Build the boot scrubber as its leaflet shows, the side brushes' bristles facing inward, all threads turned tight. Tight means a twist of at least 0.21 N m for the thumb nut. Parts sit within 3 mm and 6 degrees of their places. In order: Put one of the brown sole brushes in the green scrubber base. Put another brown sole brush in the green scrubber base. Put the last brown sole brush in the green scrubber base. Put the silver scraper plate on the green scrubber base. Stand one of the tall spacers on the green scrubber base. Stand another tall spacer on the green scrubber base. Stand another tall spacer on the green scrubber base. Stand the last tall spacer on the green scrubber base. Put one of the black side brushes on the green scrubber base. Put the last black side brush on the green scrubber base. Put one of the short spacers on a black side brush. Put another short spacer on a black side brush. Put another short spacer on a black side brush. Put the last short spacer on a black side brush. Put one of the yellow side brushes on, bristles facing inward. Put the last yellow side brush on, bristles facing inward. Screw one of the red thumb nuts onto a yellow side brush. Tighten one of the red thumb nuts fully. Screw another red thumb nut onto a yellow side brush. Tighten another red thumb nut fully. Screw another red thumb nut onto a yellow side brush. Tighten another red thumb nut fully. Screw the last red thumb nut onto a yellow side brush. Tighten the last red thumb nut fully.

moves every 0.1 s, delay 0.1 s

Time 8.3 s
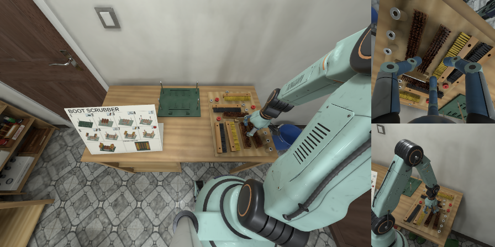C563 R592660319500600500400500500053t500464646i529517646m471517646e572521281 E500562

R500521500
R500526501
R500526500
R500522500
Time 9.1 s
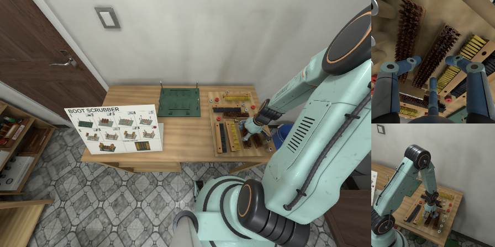C563 R592676319500600500400500500057t500463647i532519646m468518646e577531293 E500562

hold
hold
Rt500506500i496498500m504498500
hold
Rt500506500i496498500m504498500
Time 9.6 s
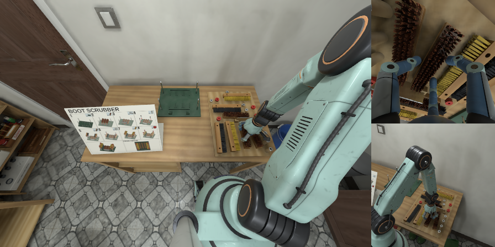C563 R592678319500600500400500500055t500465647i531518646m469518646e578533295 E500562

Rt500506500i496498500m504498500
Rt500506500i496498500m504498500
Rt500506500i496497500m504497500
R500501500t500500499i496497500m499500500
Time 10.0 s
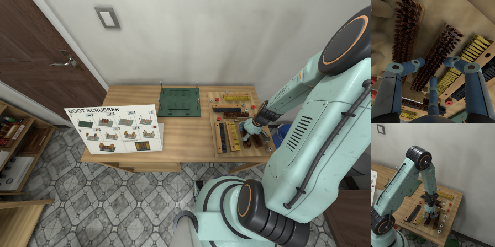C563 R592678319500600500400500500044t500472647i526516646m474516646e578533294 E500562

Ri496497500
Rt500503499i500499500m500499500
Rt500507498i497497498m505496498
Rt500509498i495496498m508495498
Ri495495498m506495498
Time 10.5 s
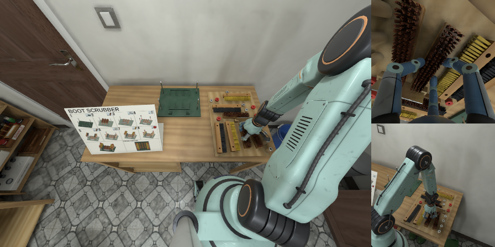C563 R592678319500600500400500500041t500473647i524515647m474516646e578533295 E500562

Rt500507498
Ri497495498m502495499
hold
R500498500
R500487500i498494499m501495499
